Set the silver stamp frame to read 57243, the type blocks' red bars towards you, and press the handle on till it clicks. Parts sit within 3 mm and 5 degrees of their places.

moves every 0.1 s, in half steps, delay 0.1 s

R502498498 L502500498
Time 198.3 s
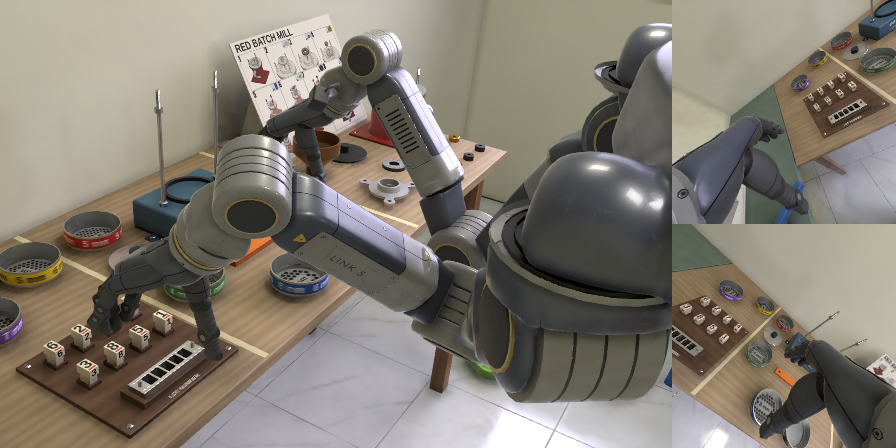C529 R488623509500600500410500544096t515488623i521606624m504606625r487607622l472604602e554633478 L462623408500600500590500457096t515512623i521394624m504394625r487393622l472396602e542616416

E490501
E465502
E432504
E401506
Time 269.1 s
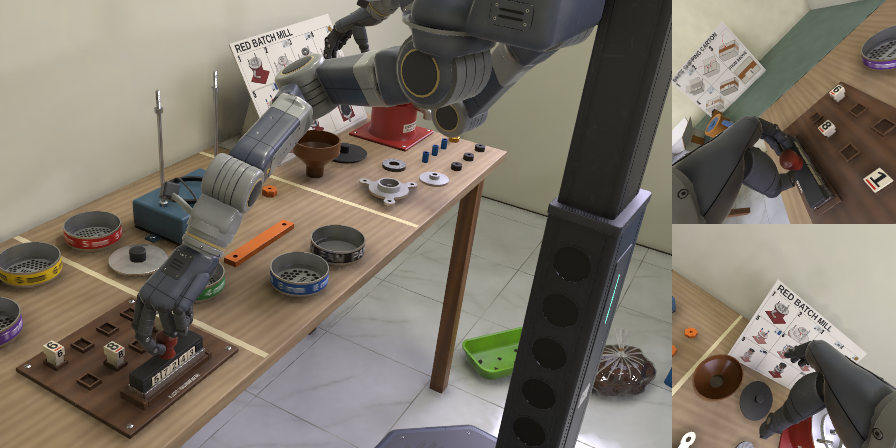C529 R512623662500600500419500559096t515488623i521606624m504606625r487607622l472604602e572632620 L450665461500600500561500579035t514478624i525427626m506430624r490458556l478459551e494602551

L502482500m500490500l500501504
L504470498r500500504
L514450493r500500502l500500502e488472503
L523432484r500500502e482464501
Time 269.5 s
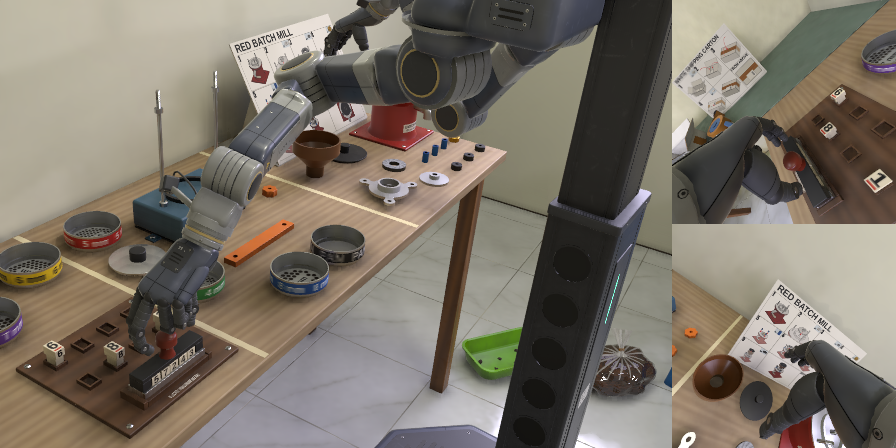C529 R512623662500600500419500559096t515488623i521606624m504606625r487607622l472604602e572632620 L450662461500600500561500579065t515493624i524413625m506413625r490460563l478460557e494600552

L536430473r500500502
L546440467l500500502
L538458473r500500501
L523476484
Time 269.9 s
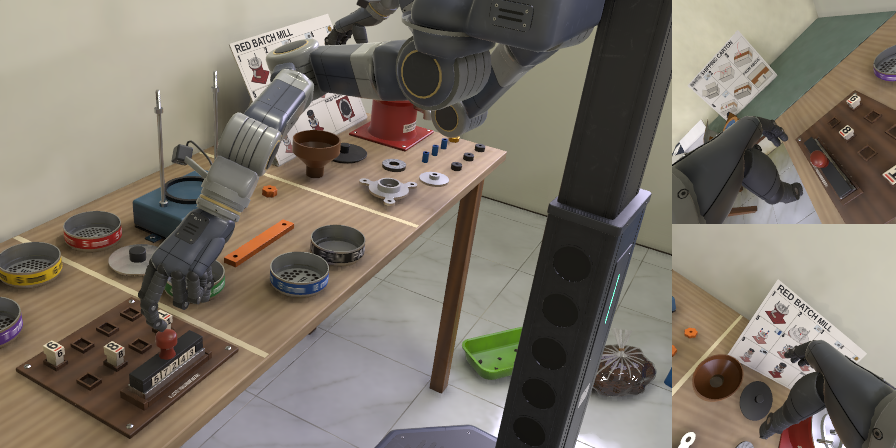C529 R513623662500600500419500559096t515488623i521606624m504606625r487607622l472604602e572633620 L457647456500600500561501579066t515494624i524413625m506413625r490459566l478461558e489595550

L511488491l501500500
hold
hold
hold
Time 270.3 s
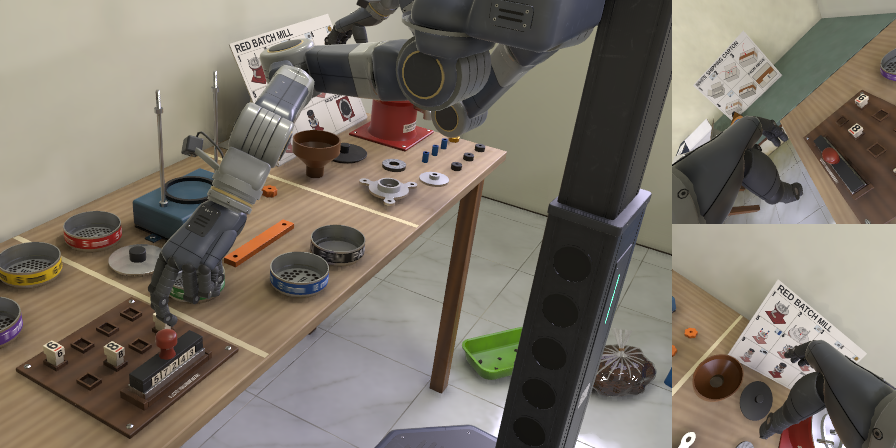C529 R512623662500600500419500559096t515488623i521606624m504606625r487607622l472604602e572633620 L460644453500600500561500579066t515494624i524413625m506413625r490460566l479461559e487594548

hold
hold
L502500500
hold
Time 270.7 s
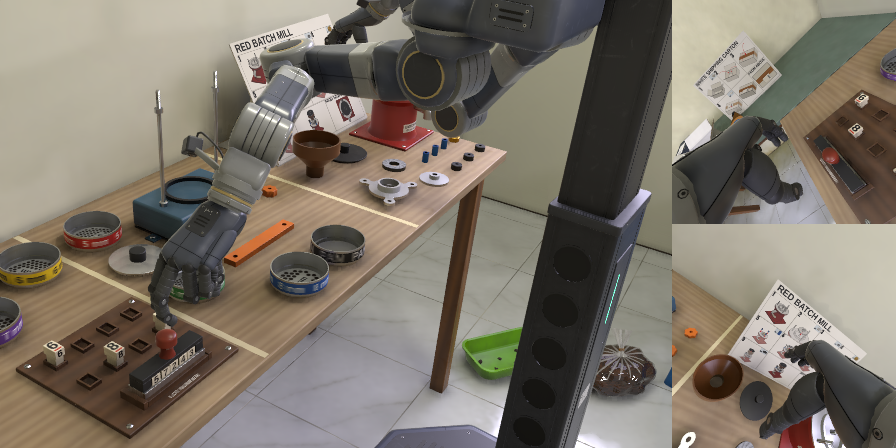C529 R512623662500600500419500559096t515488623i521606624m504606625r487607622l472604602e572633620 L460644453500600500561500579066t515494624i524413625m506413625r490460566l479461559e487594548

hold
hold
hold
hold
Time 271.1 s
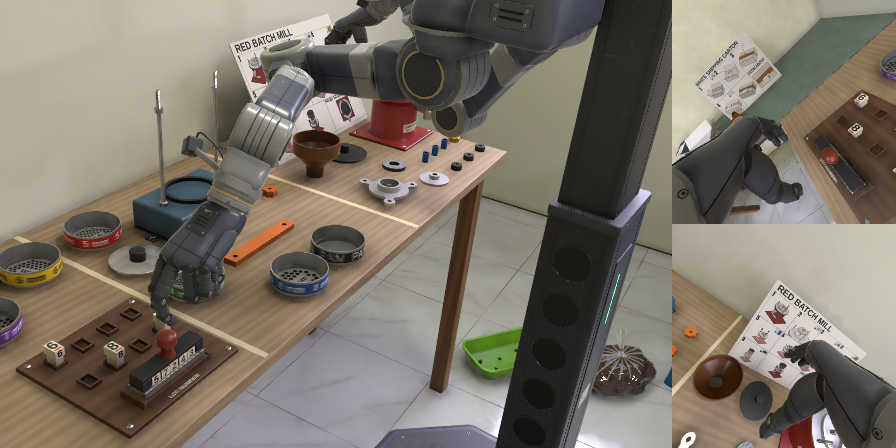C529 R512623662500600500419500559096t515488623i521606624m504606625r487607622l472604602e572633620 L460644453500600500561500579066t515494624i524413625m506413625r490460566l479461559e487594548

done
